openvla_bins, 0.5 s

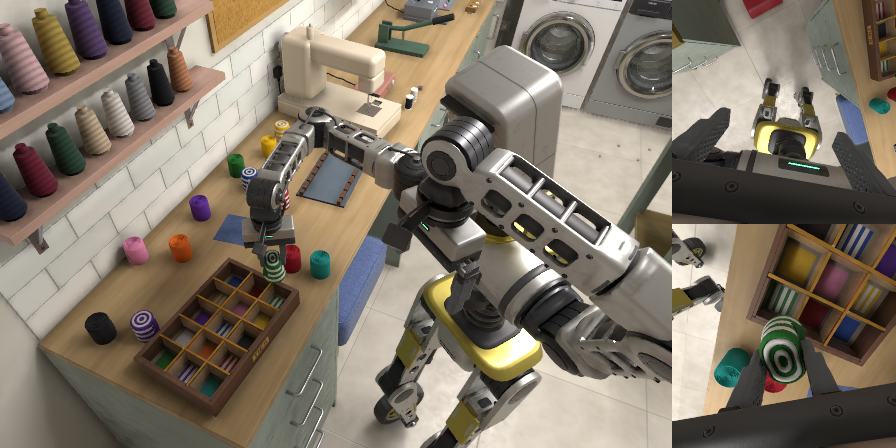R -148 84 1097, -1 70 72, -99 10 -11, 37. L 128 69 653, -1 70 71, -48 -63 61, 110. Base. Camera 993, 1 -70 -71

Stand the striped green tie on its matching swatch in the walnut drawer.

129 151 118 127 144 144 85 128 128 128 128 128 128 255 128 128 128
